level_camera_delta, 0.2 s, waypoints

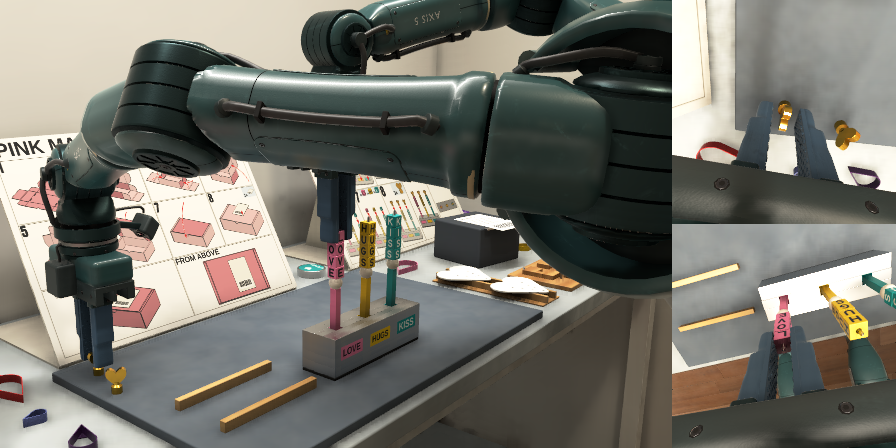R 2 190 811, 0 100 0, 66 0 75, 13. L -272 330 789, 0 100 0, 70 0 -71, 21. Base. Camera 370, 0 22 98, 100 -1 0

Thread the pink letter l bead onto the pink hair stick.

R500501500500500500496 L500504500500500500500 B500500500
